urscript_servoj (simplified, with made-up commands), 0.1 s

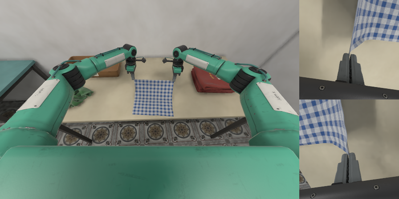R joints 77 27 -86 67 85 -89 -46, 700 -189 938, -13 1 -99, 99 -7 -13, 1. L joints 78 18 -86 58 85 -90 -54, 721 131 935, -14 1 -99, -99 7 14, 1. Torso joints 706. Base. Head 0 55. Camera 130 0 1486, 57 0 -82, 0 -100 0
right: servoj([1.3514, 0.4689, -1.4960, 1.1722, 1.4839, -1.5606, -0.8015])
right: rq_move(252)
left: servoj([1.3606, 0.3057, -1.5042, 1.0039, 1.4781, -1.5707, -0.9444])
left: rq_move(252)
set_torso([0.706])
set_base([0.000, 0.000, 0.0000])
set_head([0.0012, 0.9579])

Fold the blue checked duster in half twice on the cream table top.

right: servoj([1.3382, 0.4034, -1.4948, 1.0199, 1.4892, -1.5624, -0.8871])
right: rq_move(255)
left: servoj([1.3494, 0.2227, -1.5068, 0.8254, 1.4724, -1.5671, -1.0383])
left: rq_move(254)
set_base([0.000, 0.000, -0.0003])
